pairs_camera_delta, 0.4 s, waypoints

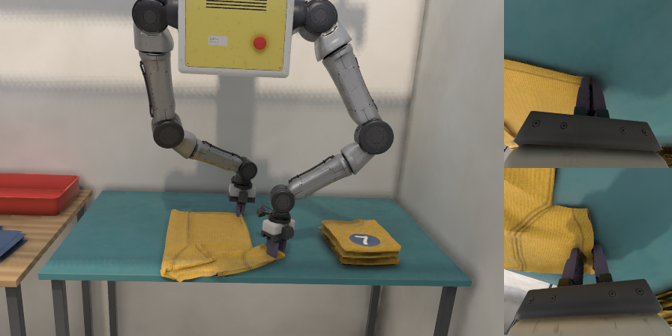R 73 260 1421, -10 97 24, 73 -9 68, 20. L -46 166 1709, -12 95 28, 98 8 16, 3. Base. Camera 668, 5 -96 -29

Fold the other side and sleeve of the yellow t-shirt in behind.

R: position x=+0 y=+1 z=+0 rotation rx=+0.1 ry=+0.2 rz=+0.0 grip=-15 | L: position x=-1 y=+2 z=+0 rotation rx=+0.0 ry=-0.1 rz=-0.1 grip=-2 | base forward=+0 left=+1 turn_left=+0.0
